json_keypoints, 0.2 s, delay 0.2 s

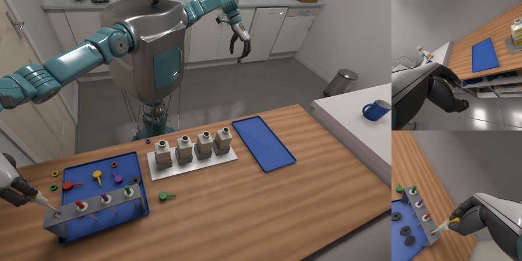R 355 -725 290, -1 0 -100, 98 -18 -1, 2, tips 16 37 124, 24 55 126, 7 54 125. L 402 238 278, 0 0 -100, -100 1 0, 46, tips 15 -16 124, 23 -77 125, 6 -77 126. Base. Camera 719 -676 710, -32 59 -75, 82 57 10
{"right": {"points": [356.1, -725.3, 410.4, 344.6, -723.4, 290.4, 366.1, -727.4, 290.3], "thumb": [16.3, 37.4, 123.9], "index": [23.8, 54.6, 125.8], "middle": [6.9, 54.0, 125.2]}, "left": {"points": [401.3, 238.3, 398.3, 368.9, 238.2, 278.2, 434.4, 237.6, 278.4], "thumb": [15.0, -16.5, 124.4], "index": [23.4, -76.9, 125.3], "middle": [6.2, -77.2, 125.6]}, "base": [0.0, 0.0, 0.000]}

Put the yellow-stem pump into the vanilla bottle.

{"right": {"points": [354.3, -644.9, 424.7, 343.7, -642.9, 304.8, 363.5, -646.6, 304.7], "thumb": [16.3, 48.0, 120.5], "index": [22.5, 49.0, 123.6], "middle": [6.3, 48.6, 122.7]}, "left": {"points": [401.0, 238.1, 398.2, 368.7, 238.0, 278.1, 433.9, 237.4, 278.3], "thumb": [15.2, -16.2, 124.4], "index": [23.4, -77.1, 125.4], "middle": [6.2, -77.2, 125.5]}, "base": [0.0, 0.1, 0.000]}
